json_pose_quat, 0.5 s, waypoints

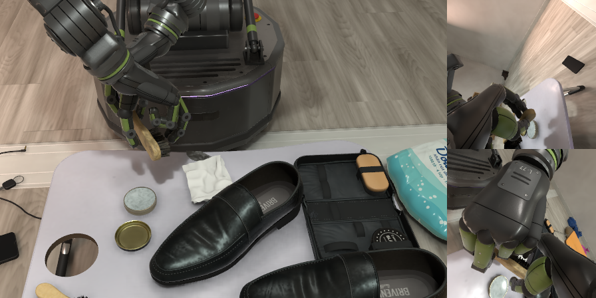R 550 -59 369, 22 -6 -97, -37 92 -14, 46, tips 15 17 124, 23 78 126, 6 77 125, -10 41 62, -22 39 56. L 483 -97 369, 47 0 -88, -37 91 -20, 6, tips 15 -34 124, 23 -55 125, 5 -56 125, -10 -43 56, -22 -41 51. Camera 1152 13 883, -74 5 -67, 7 100 0
{"right": {"position": [0.550, -0.059, 0.369], "rotation": [0.102, -0.196, 0.974, -0.049], "gripper": 0.046, "thumb": [0.015, 0.017, 0.124], "index": [0.023, 0.078, 0.126], "middle": [0.006, 0.077, 0.125], "ring": [-0.010, 0.041, 0.062], "little": [-0.022, 0.039, 0.056]}, "left": {"position": [0.483, -0.097, 0.369], "rotation": [0.237, -0.209, 0.947, -0.053], "gripper": 0.006, "thumb": [0.015, -0.034, 0.124], "index": [0.023, -0.055, 0.125], "middle": [0.005, -0.056, 0.125], "ring": [-0.010, -0.043, 0.056], "little": [-0.022, -0.041, 0.051]}}

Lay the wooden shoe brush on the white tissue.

{"right": {"position": [0.559, -0.066, 0.413], "rotation": [0.098, -0.188, 0.976, -0.049], "middle": [0.006, 0.078, 0.125], "ring": [-0.010, 0.041, 0.066], "little": [-0.021, 0.039, 0.059]}, "left": {"gripper": 0.000, "thumb": [0.018, -0.061, 0.112], "index": [0.020, -0.041, 0.119], "middle": [0.005, -0.043, 0.118], "little": [-0.021, -0.040, 0.052]}}
